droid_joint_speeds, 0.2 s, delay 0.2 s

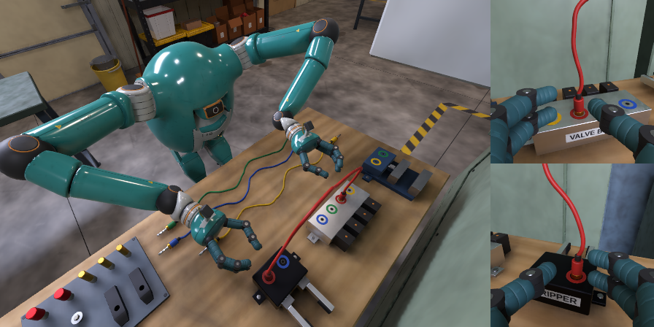R joints 121 91 -118 120 -27 -42 -145, 646 -274 93, 96 25 -14, 26 -96 10, 30, tips 0 -24 145, 12 23 147, -12 23 146. L joints 133 51 -121 119 -3 -74 -145, 640 47 102, 97 -24 -10, -25 -96 -9, 30, tips 0 24 145, 12 -23 147, -12 -23 147. Torso joints 387. Base. Camera 787 -375 586, -52 42 -75, 68 73 -6

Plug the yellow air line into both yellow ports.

[0.60, 0.23, -0.18, -0.39, -0.17, 1.60, 0.02, 0.74, 0.000, 0.000, 0.000, 0.000, 0.000, 0.000, 0.000, 0.000, 0.000, 0.16, 0.92, -0.03, -0.18, -0.88, 1.96, 0.10, 0.75, 0.000, 0.000, 0.000, 0.000, 0.000, 0.000, 0.000, 0.000, 0.000, 0.000, 0.000, 0.000, 0.00]
